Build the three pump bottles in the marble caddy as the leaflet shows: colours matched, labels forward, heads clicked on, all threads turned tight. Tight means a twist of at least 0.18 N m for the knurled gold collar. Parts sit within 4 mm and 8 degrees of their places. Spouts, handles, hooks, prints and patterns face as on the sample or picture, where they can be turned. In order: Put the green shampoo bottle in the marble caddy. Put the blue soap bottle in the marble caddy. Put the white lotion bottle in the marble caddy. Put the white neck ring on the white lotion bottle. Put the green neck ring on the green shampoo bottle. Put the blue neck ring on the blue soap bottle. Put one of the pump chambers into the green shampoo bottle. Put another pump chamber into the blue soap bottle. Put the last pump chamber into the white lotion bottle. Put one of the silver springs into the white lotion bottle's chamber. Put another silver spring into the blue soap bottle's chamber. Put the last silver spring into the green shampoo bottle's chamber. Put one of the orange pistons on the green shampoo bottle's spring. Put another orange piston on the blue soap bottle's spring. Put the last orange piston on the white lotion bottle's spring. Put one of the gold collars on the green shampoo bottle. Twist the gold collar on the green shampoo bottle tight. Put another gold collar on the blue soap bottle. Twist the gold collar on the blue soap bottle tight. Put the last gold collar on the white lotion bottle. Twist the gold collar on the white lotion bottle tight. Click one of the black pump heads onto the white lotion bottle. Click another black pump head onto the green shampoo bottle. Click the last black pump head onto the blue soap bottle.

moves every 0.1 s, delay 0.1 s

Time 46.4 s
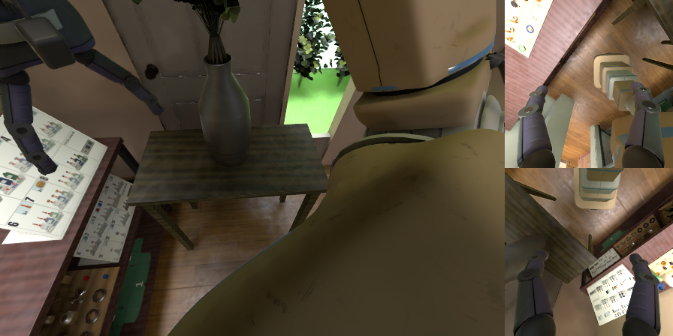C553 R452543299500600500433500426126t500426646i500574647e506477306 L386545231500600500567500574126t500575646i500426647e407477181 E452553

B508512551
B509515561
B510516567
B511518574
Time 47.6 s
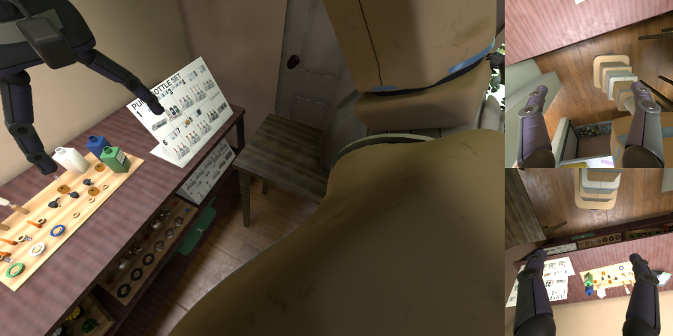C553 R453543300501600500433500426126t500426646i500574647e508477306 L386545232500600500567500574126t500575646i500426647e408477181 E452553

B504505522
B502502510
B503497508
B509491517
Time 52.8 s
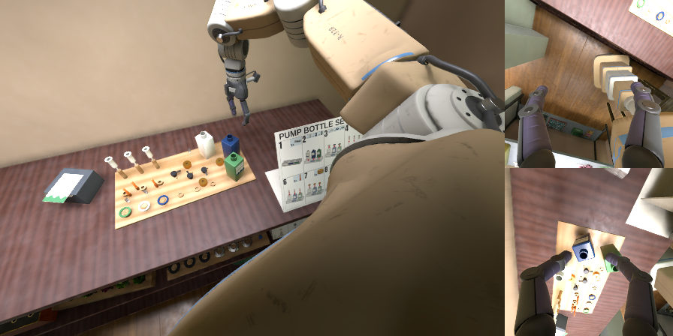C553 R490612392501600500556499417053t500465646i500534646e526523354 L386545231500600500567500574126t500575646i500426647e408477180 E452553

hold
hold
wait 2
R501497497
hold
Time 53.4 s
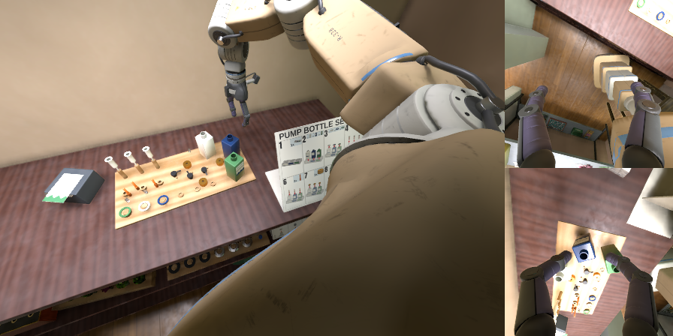C553 R490612392500600500556500417053t500465646i500534646e526523354 L386545231500600500567500574126t500575646i500426647e408477180 E452553

R501497497
hold
hold
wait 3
R500499491500505500500
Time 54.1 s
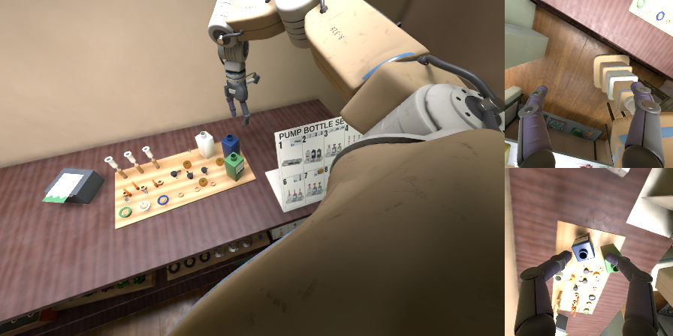C553 R490612392500600500556500417053t500465646i500534646e526523354 L386545231500600500567500574126t500575646i500426647e408477180 E452553

R499500483501512501500
R499500479503525501500
R498500478505537502500
R498501476505544503500
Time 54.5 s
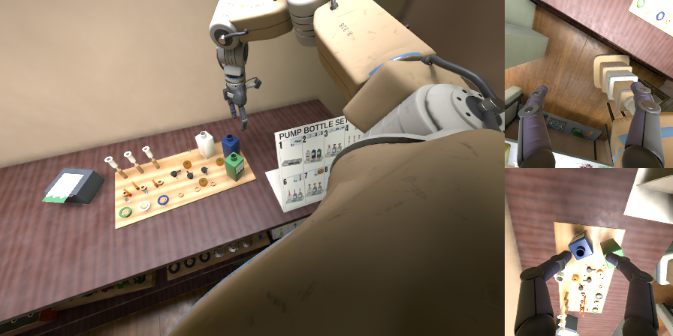C553 R489612386500600502538502408053t500465646i500535646e531523355 L386545231500600500567500574126t500575646i500426647e408477180 E452553

R497501476505545504500
R497501476505546505500e505502501
R497501477505546506500e501500500
R497503477504545507500e498503500
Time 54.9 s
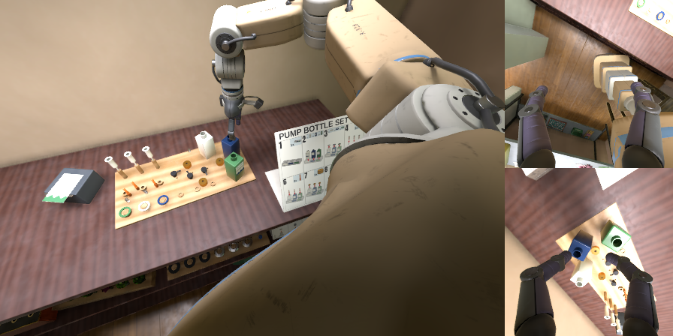C553 R487613377498599512473511404053t500465646i500535646e537525357 L386545231500600500567500574126t500575646i500426647e407477181 E452553

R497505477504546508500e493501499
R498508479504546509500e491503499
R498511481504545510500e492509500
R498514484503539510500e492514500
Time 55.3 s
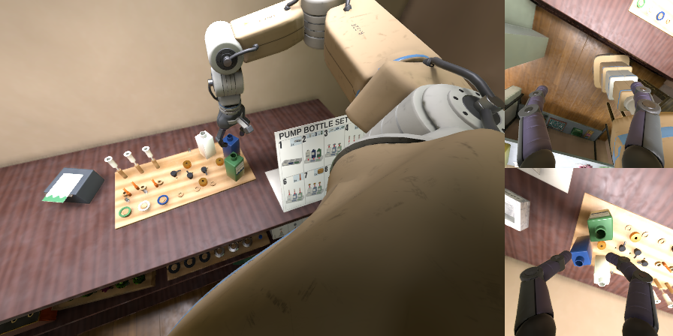C553 R486616368498598520418510444053t500465646i500535646e536525357 L386545231500600500567500574126t500575646i500426647e408477181 E452553

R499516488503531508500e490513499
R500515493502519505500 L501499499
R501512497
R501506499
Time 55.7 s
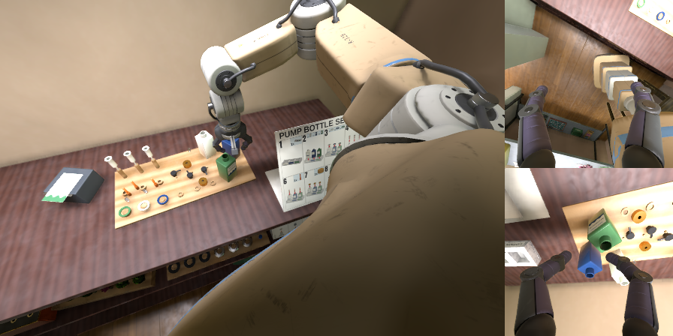C553 R485622363497597526401501487053t500465646i500535646e532530356 L386544231500600500567500574126t500575646i500426647e408477181 E452553

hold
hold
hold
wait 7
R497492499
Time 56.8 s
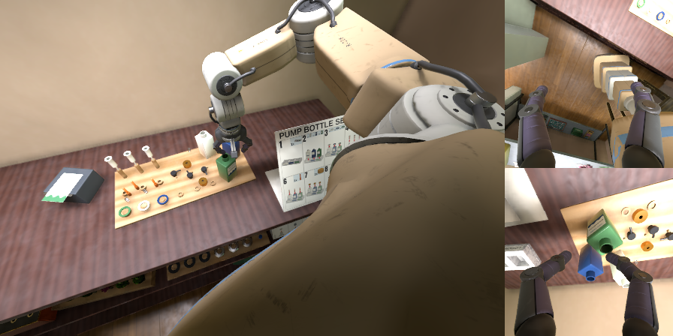C553 R485624363497597526401500487053t500465646i500535646e532531357 L386544231500600500567500574126t500575646i500426647e408477181 E452553

R493487499500501500500e493490498
R485491498e483488495
R479499497500501500500e476495493
R485505497500501500500
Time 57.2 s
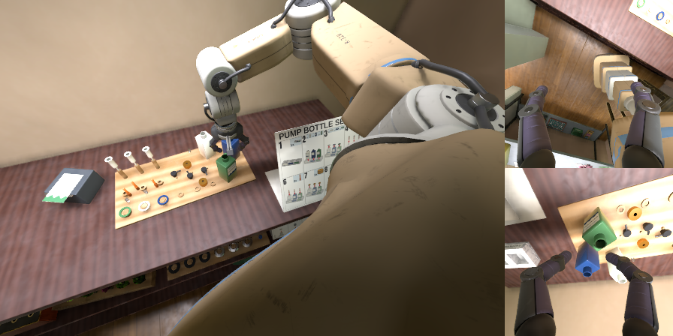C553 R481622363497597526401500488053t500465646i500535646e528528355 L386545232500600500567500574126t500575646i500426647e407477181 E452553

R495508499
hold
R501501499
hold
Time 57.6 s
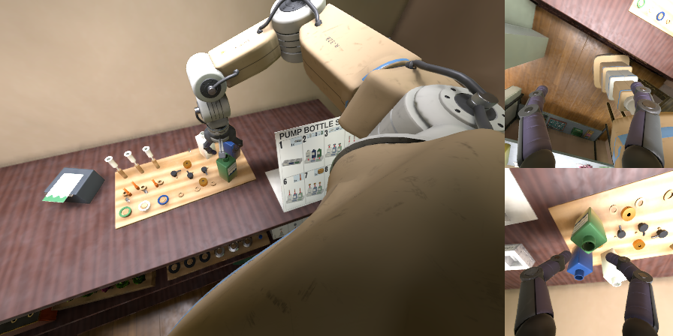C553 R477624363498597526401500489053t500465646i500535646e524530354 L386545231500600500567500574126t500575646i500426647e408477181 E452553

hold
R501498499
hold
hold
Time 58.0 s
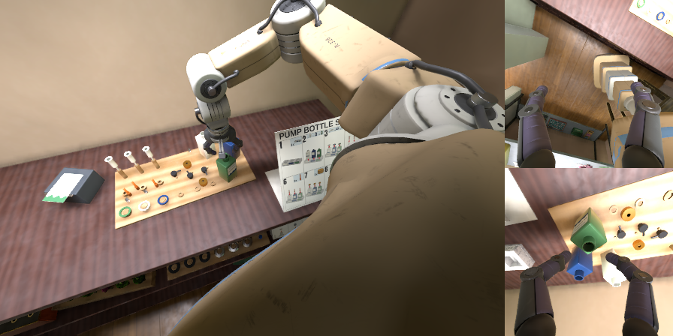C553 R477625363497597526401500489053t500465646i500535646e524530354 L386545231500600500567500574126t500575646i500426647e408477181 E452553

hold
R502503499t500505500i500495500
R502508499
R502512499t500505500i500495500
R501513499t500505500i500495500
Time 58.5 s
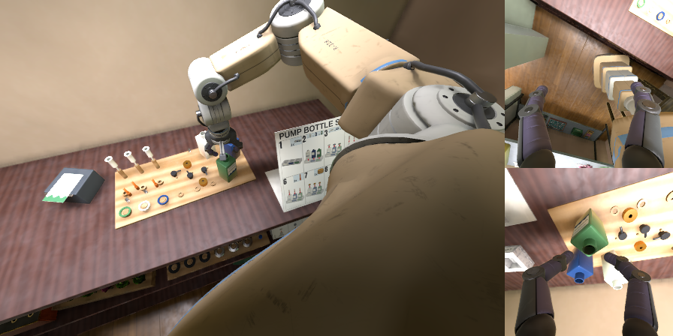C553 R478627363497597526401500489045t500469646i500531647e524531354 L386545231500600500567500574126t500575646i500426647e408477181 E452553

R501511499t500505500i500495500
R501507499t500505500i500495500
Rt500505500i500495500
Rt500505500i500495500
